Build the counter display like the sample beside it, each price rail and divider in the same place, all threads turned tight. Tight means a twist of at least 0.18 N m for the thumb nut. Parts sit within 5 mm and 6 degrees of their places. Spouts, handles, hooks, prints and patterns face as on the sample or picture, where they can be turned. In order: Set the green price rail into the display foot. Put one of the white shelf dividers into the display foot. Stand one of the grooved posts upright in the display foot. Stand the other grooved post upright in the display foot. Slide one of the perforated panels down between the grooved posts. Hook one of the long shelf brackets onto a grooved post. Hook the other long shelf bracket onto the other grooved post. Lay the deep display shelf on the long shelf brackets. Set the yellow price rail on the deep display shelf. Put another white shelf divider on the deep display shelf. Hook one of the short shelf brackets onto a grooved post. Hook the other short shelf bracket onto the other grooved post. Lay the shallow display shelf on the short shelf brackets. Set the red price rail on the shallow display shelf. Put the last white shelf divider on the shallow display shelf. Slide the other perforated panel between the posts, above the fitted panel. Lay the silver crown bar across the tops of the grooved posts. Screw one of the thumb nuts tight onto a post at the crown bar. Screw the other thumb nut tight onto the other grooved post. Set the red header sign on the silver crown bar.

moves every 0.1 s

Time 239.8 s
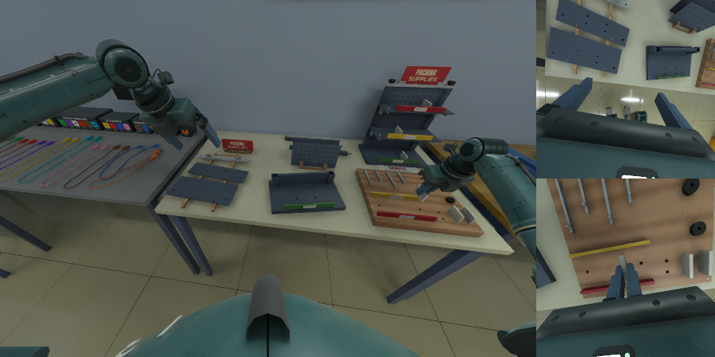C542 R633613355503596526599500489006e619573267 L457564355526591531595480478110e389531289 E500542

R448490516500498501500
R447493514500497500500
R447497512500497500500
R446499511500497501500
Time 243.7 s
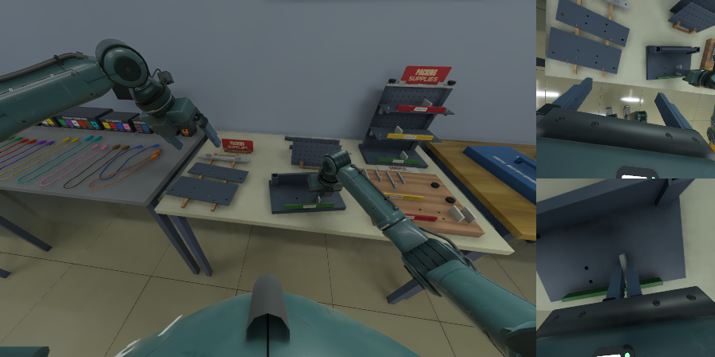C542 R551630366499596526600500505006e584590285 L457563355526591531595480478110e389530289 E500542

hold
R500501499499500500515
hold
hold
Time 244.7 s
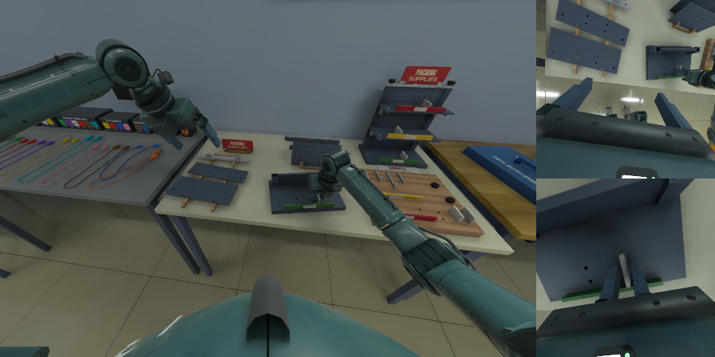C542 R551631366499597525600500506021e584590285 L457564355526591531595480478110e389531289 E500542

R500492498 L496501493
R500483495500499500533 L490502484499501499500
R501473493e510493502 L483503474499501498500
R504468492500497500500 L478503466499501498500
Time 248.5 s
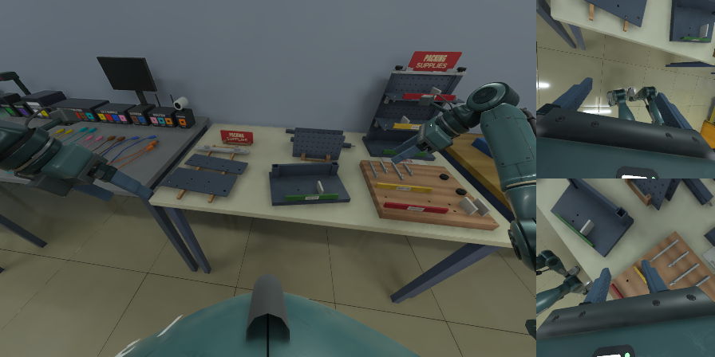C542 R604581365460587529559500581054e614564282 L430568315534591524593471477110e367537244 E500542

B527482524
B535477530
B542473536
B547470540
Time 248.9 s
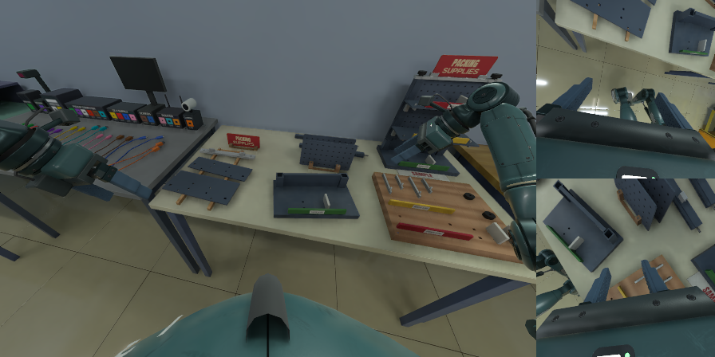C542 R604582365460587529559500581054e614564281 L430568315534591524593471477110e367537244 E500542

B550468543
B552467545
B552467545
B550469543
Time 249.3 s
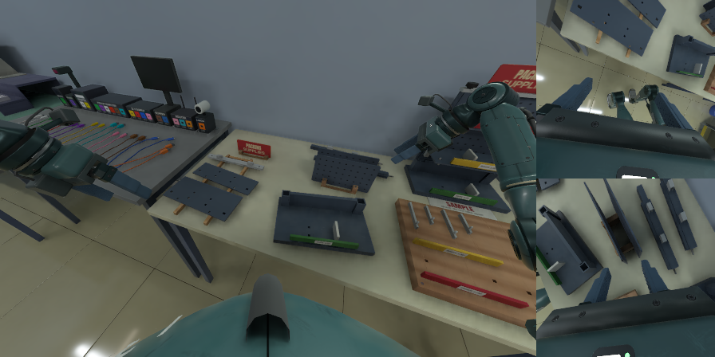C542 R604582365460587529558500581054e614564281 L430568315534591524593471477110e367537244 E500542

B546471540
B540474536
B534478530
B526483524
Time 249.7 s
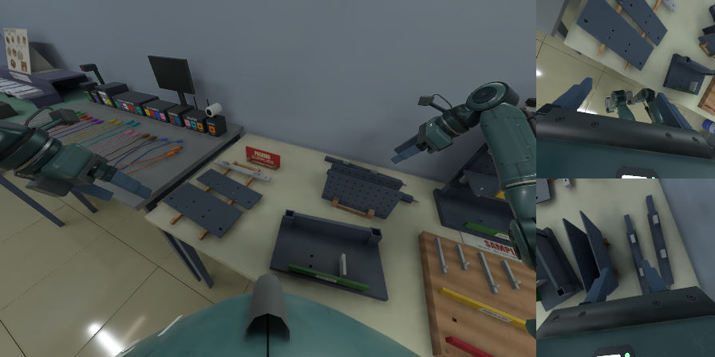C542 R604582365459587529558500581054e613564281 L430568315534591524593471477110e367537244 E500542

B518488516
B509494508
hold
hold
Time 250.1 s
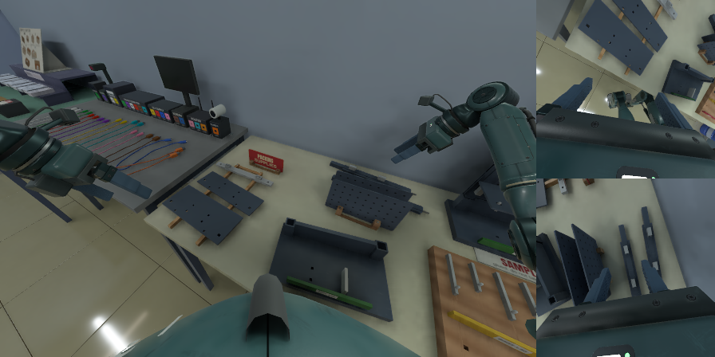C542 R604582365460587529558500581054e613564281 L430568315534591524593471477110e367537244 E500542

hold
hold
hold
hold
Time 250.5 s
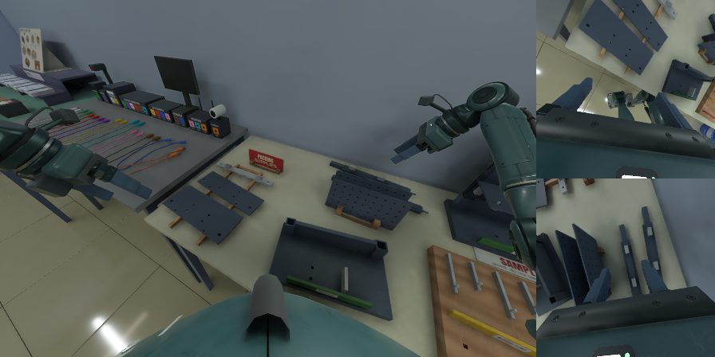C542 R604582365460587529559500581054e614564281 L430568315534591524593471477110e367537244 E500542

R499509501
R498520502
R497532503500499500500
R496540504500498500500
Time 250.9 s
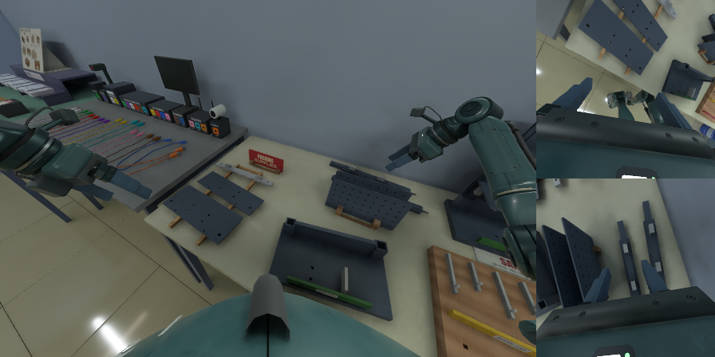C542 R603592366459587529558500582054e613567280 L430568315534591524593471477110e367537244 E500542

R496544503
R497542502
R499532501
R500521501
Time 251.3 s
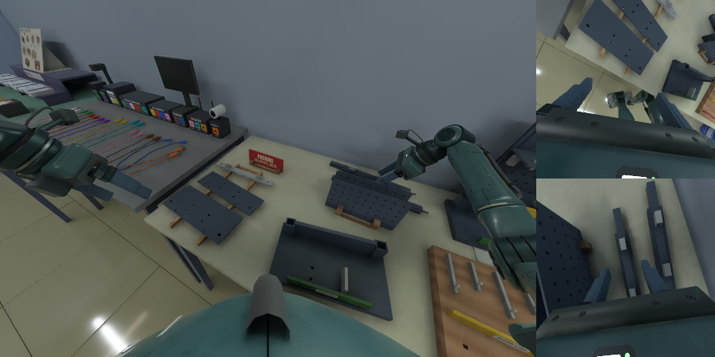C542 R602608367459587528557500582054e611573279 L430568315534591524593471477110e367537244 E500542

R500510501
R500503500
hold
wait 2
R500506500
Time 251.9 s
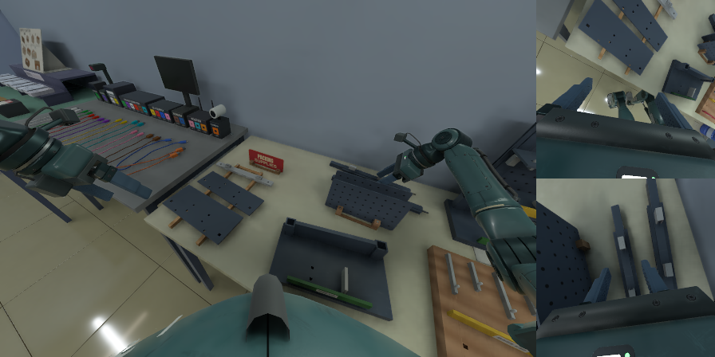C542 R602610367459587528557500582054e610574278 L430568315534591524593471477110e367537244 E500542

R500513499
R500520499500499500500
R500523499
R500523500
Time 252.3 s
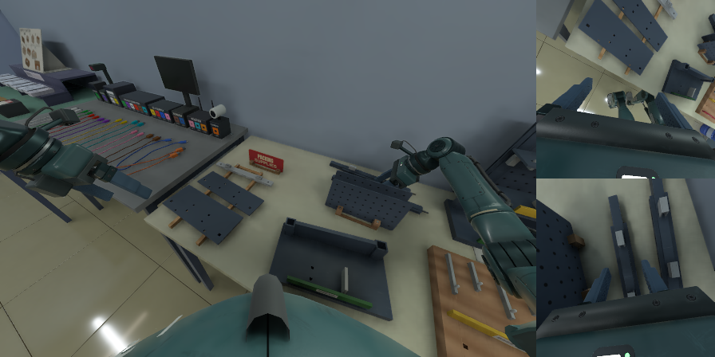C542 R602617366459587528556500583054e609576278 L430568315534591524593471477110e367537244 E500542

R500519500
R500514500
R500510500
R500506500
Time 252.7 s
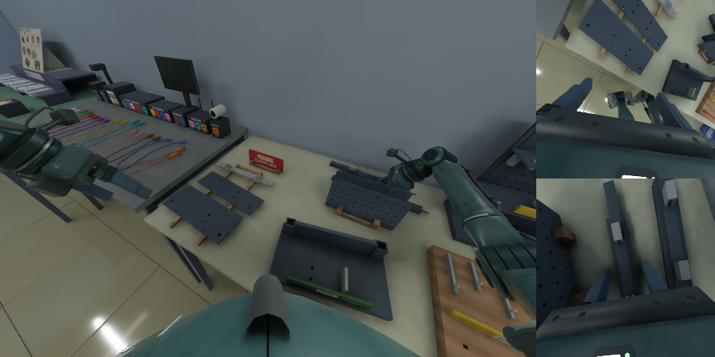C542 R602624366459587528556500583054e608578278 L430568315534591524593471477110e367537244 E500542

hold
hold
R500499500501500500460
R500499500501500500460
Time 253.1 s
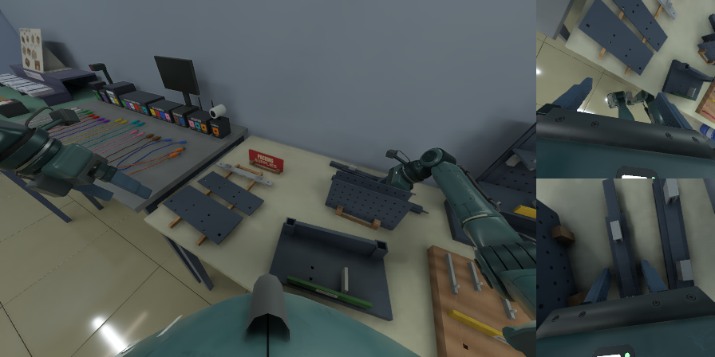C542 R602625366459587528556500583049e608579277 L430568315534591524593471477110e367537244 E500542

R500500500500500500460
R500500500499500500460
hold
R500500500500500500500
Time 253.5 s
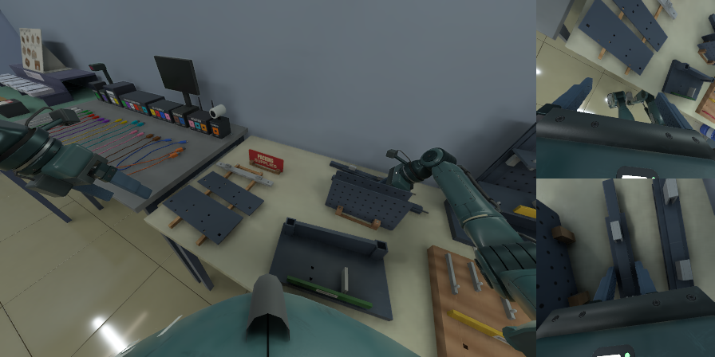C542 R602624366459587528556500583033e608578278 L430568315534591524593471477110e367537244 E500542

hold
hold
R500492500
R500482500501500499500
R500469501503497498500
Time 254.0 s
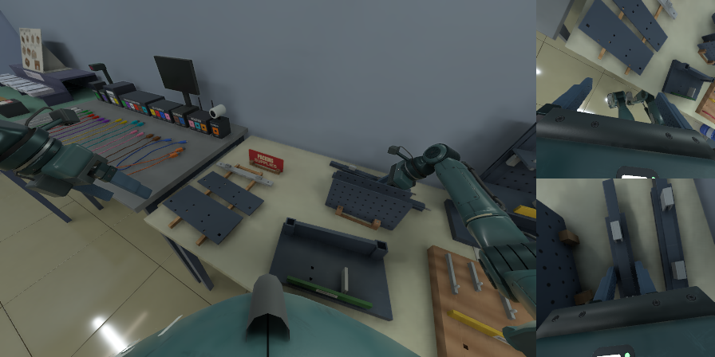C542 R602619366460587529556498583033e609578277 L430568315534591524593471477110e367537244 E500542

R500460500505494496500
R498454500508491493500
R497451499510489491500
R495449497512488490500
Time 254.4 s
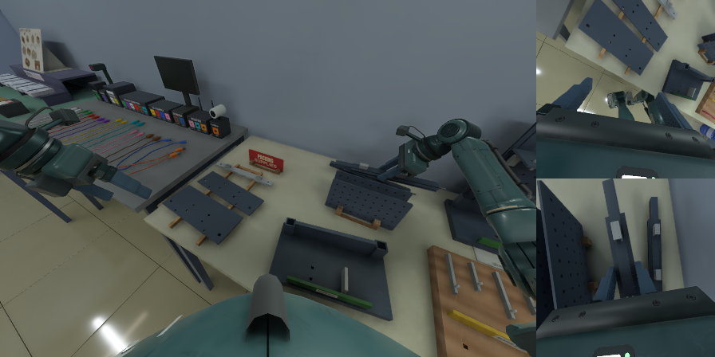C542 R601599367465587535543482589033e613573276 L430568315534591524593471477110e367537244 E500542

R494450494512487489500
R491453488512486488500
R487456483512485487500
R483462476512484486500
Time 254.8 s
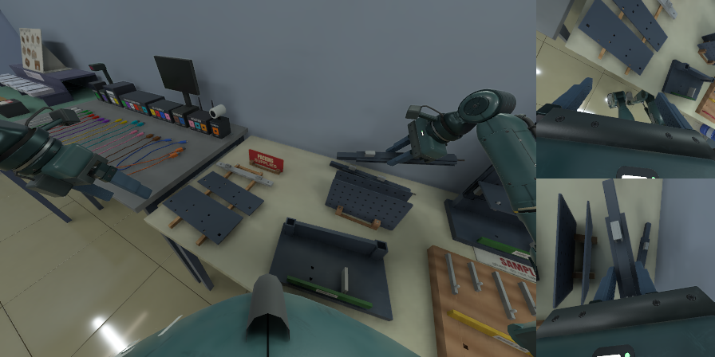C542 R596579361474586544517459590033e618569272 L430568315534591524593471477110e367537244 E500542

R480467471511484485500
R479475465509484485500
R479481462508484484500
R482488461507485484500
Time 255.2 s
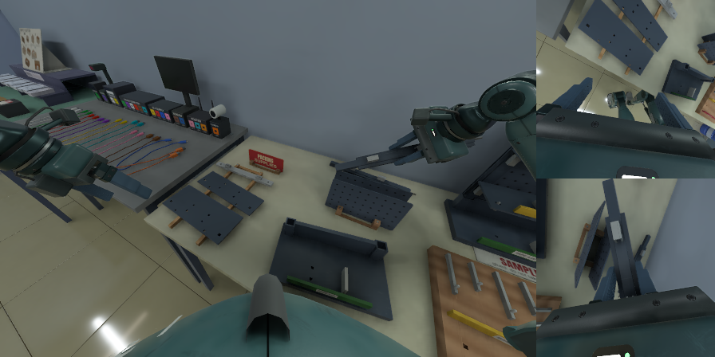C542 R587568346484584551485447583033e624565265 L430568315534591524593471477110e367537244 E500542

R485493462506485484500
R489497468505486485500
R493499475504488486500
R496500483503492490500
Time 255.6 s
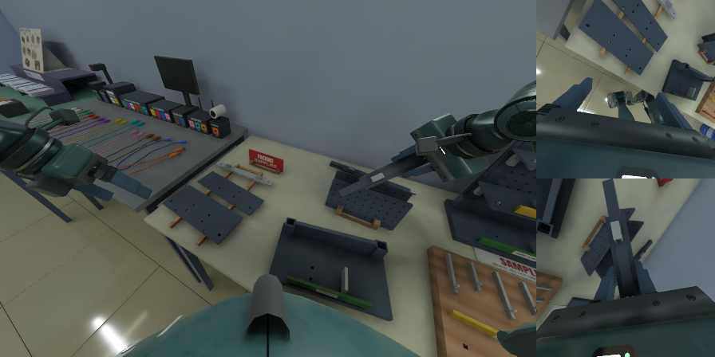C542 R583566333492583555457448574033e629561256 L430568315534591524593471477110e367537244 E500542

R498500489502495494500
R499500495501497497500
hold
hold
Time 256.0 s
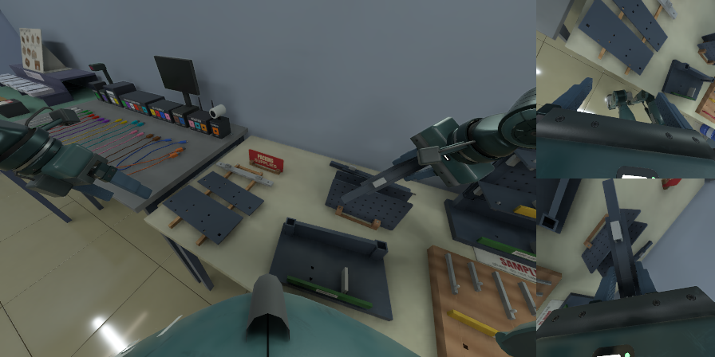C542 R582566331494583556453448571033e630559254 L430568315534591524593471477110e367537244 E500542

B499501499
B497503492
B493507479
B489513465
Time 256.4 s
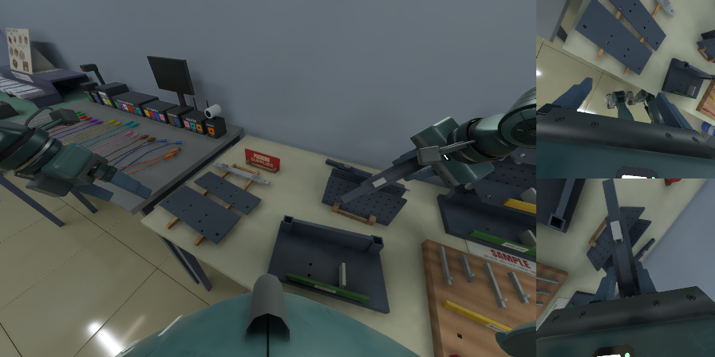C542 R582566331494583556453448572033e630559256 L430568315534591524593471477110e367537242 E500542

B485518452
B481522441
B479525433
B478527428
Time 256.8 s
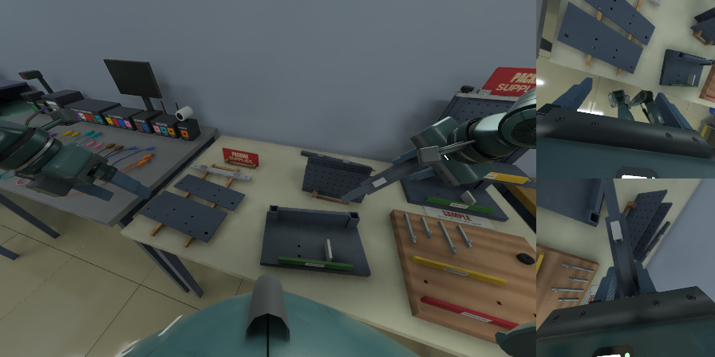C542 R582566331494583556453448571033e631559259 L430568315534591524593471477110e367537242 E500542

B478528427
B478527429
B480524435
B482521444
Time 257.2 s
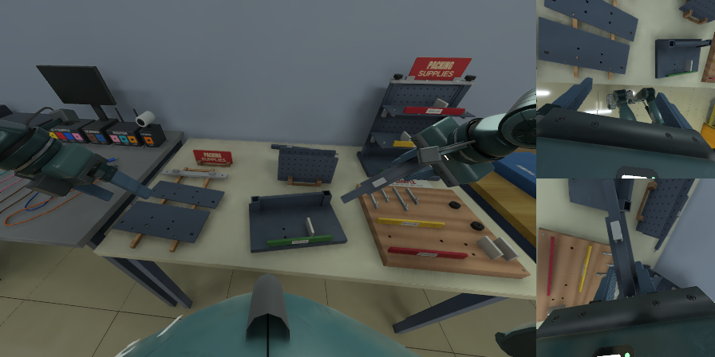C542 R582566331494583556453448571033e631559258 L430568315534591524593471477110e367537242 E500542

B486517455
B490512467
B494506481
hold
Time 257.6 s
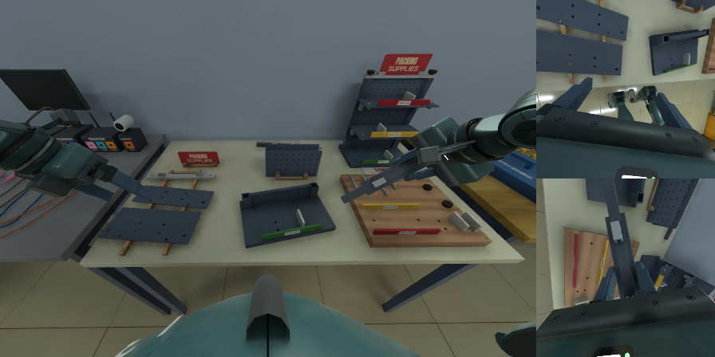C542 R582566331494583556453448571033e630559254 L430568315534591524593471477110e367537244 E500542

hold
hold
hold
hold
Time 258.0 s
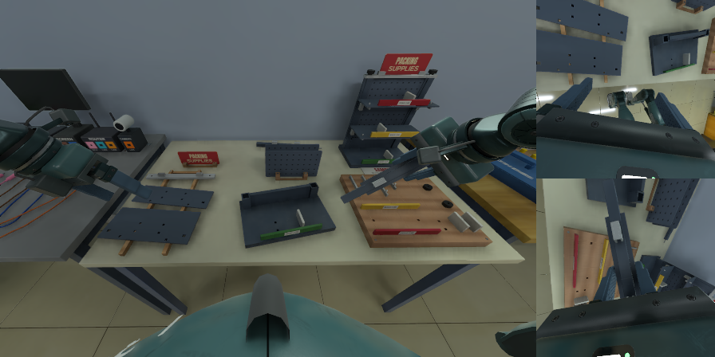C542 R582566331494583556453448572033e630559254 L430568315534591524593471477110e367537244 E500542

R491499501502497498500
R481498503504492496500
R469497505506488493500
R459497507508485491500
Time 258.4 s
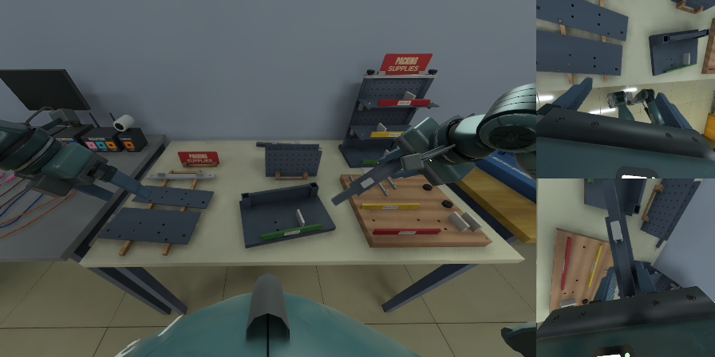C542 R572565333493580560440448561033e627562260 L430568315534591524593471477110e367537244 E500542

R451497508510482489500
R448496508511482488500
R446495508511483488500
R446496508510483488500
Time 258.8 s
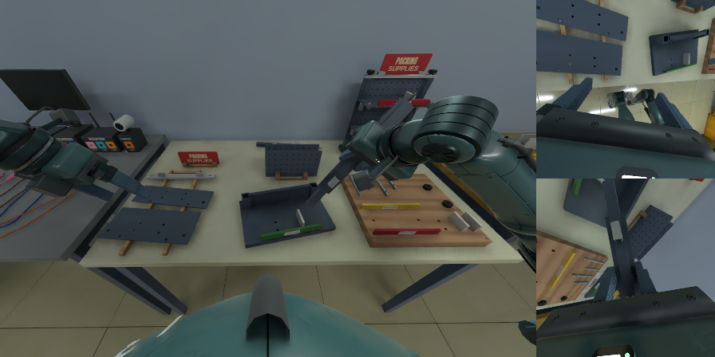C542 R549564337490571569418455534033e616566277 L430568315534591524593471477110e367537244 E500542

R446496508510484487500
R446496508510484487500
R447496507511484486500e463498530
R449496507512484485500e464496526
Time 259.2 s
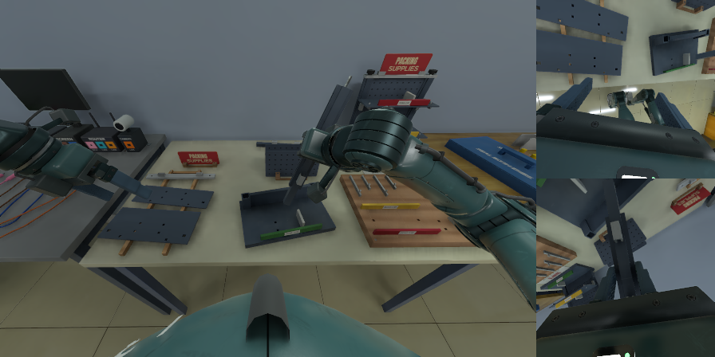C542 R525562341487562577404472507033e600565292 L430568315534591524593471477110e367537244 E500542

R451497508512484485500
R453499508512486485500
R456503508511488486500
R460507508508491489500
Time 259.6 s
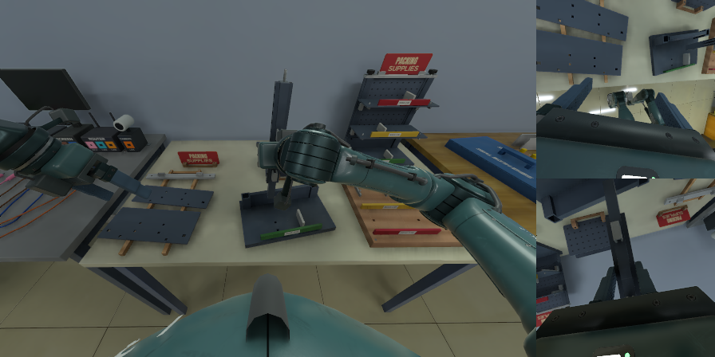C542 R505563345484552584401495484033e586561302 L430568315534591524593471477110e367537244 E500542

R470508506505494493500
R481507504502497497500
R492504502
R498502501
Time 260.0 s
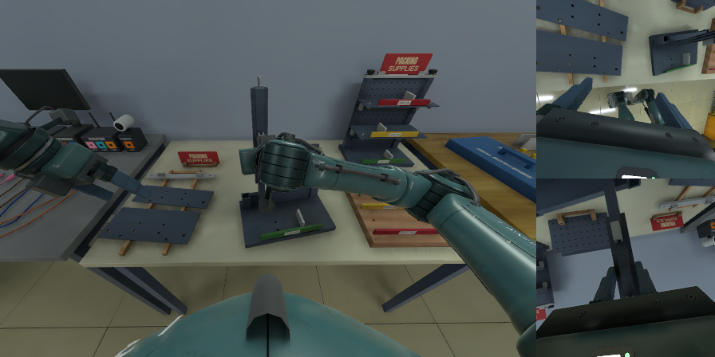C542 R498565347483550585402501480033e579561304 L430568315534591524593471477110e367537244 E500542

hold
hold
hold
R493500502
R485501504501500500500
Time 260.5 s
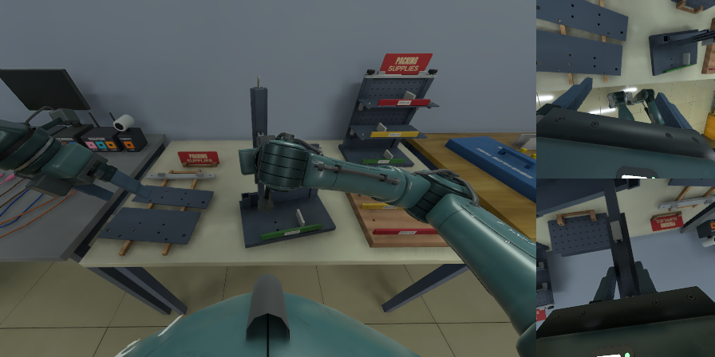C542 R497566347483551585402500480033e578561305 L430568315534591524593471477110e367537244 E500542

R478503506
R474504506
R477504506
R483505504
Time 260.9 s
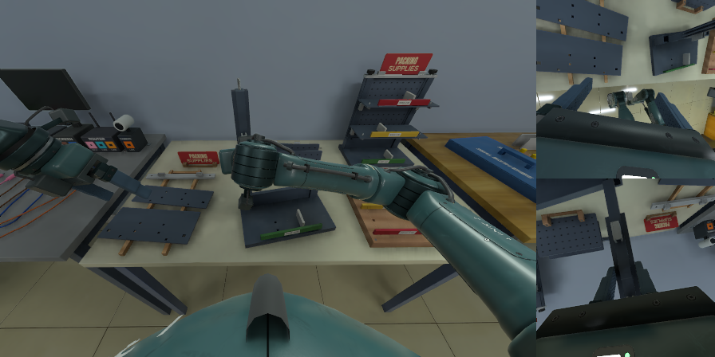C542 R487567350484550585402501481033e569561306 L430568315534591524593471477110e367537244 E500542

R491507502500499500500
R497509500
R500509500
R500508500
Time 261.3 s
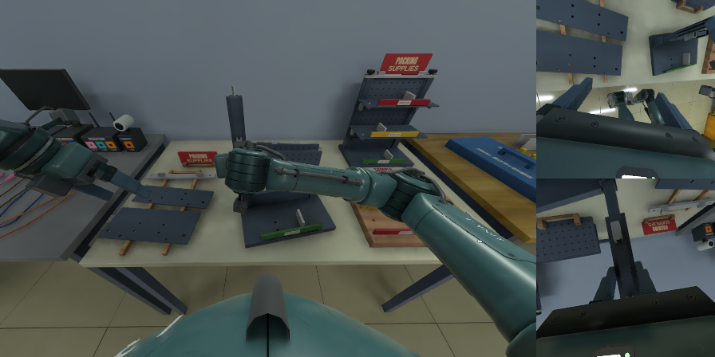C542 R485571351483550585402501480033e567562306 L430568315534591524593471477110e367537244 E500542

R500504500500500500500
R500501500
hold
hold
R500506500
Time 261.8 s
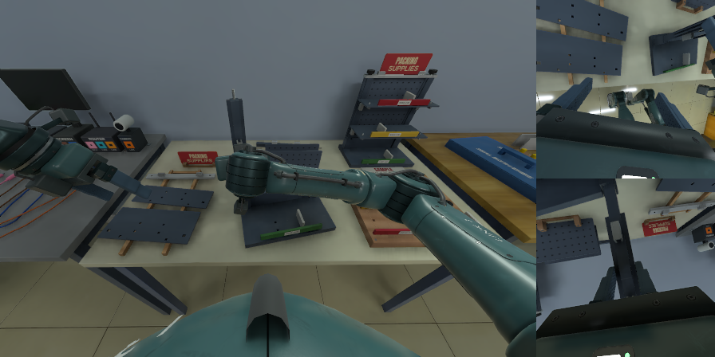C542 R485572351483550585402501480033e567563306 L430568315534591524593471477110e367537244 E500542

R500513500
R500518500
R500519500
R500516500
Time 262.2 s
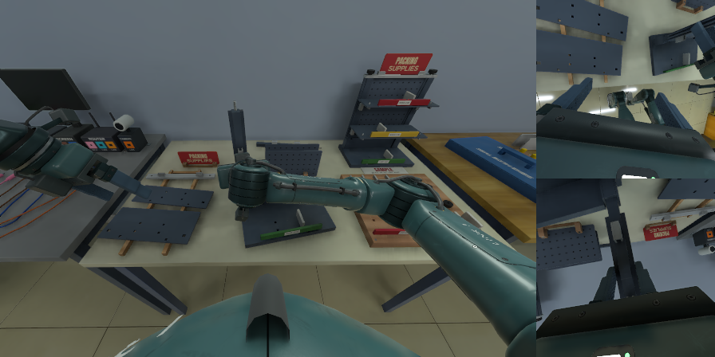C542 R485579351483550585402501480033e568566305 L430568315534591524593471477110e367537244 E500542

R500513500
R500510500
R500508500
R500506500
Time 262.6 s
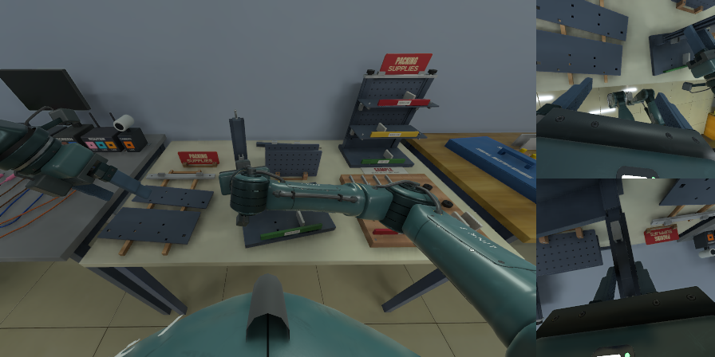C542 R485583351483549585402502480033e569568304 L430568315534591524593471477110e367537244 E500542

hold
R500504500
R500502501
hold
hold
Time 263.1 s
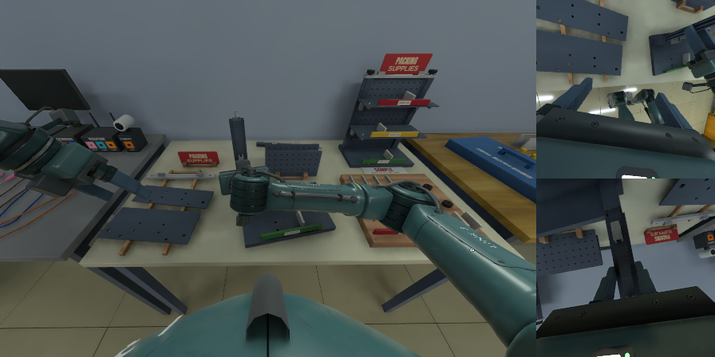C542 R485583351483549585402502480033e569568304 L430568315534591524593471477110e367537244 E500542

hold
R500502500500500500515
hold
hold
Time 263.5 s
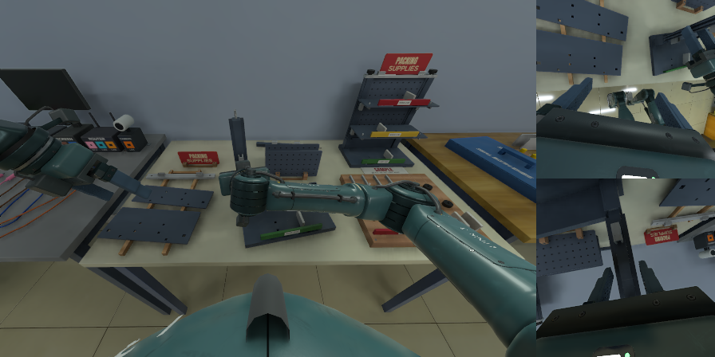C542 R485583351483550585402502480048e569568304 L430568315534591524593471477110e367537244 E500542

hold
hold
hold
hold
hold
